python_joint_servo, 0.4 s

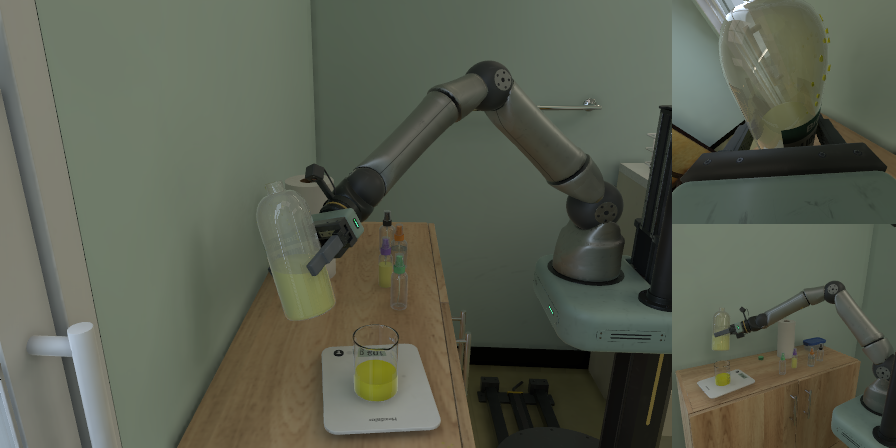R joints -8 40 31 87 100 21 69, 637 469 209, 42 85 -32, 80 -51 -31, 77. Torso joints 473. Base. Camera 487 1226 556, 11 -93 -34, -99 -10 -2
arm.servo_j([-0.144, 0.696, 0.543, 1.525, 1.742, 0.363, 1.201])
arm.gripper.move(0.077)
torso.move(0.473)
base.move(0.000, 0.000, 0.000)

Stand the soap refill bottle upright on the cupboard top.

arm.servo_j([-0.147, 0.838, 0.459, 1.390, 1.752, 0.354, 0.899])
arm.gripper.move(0.073)
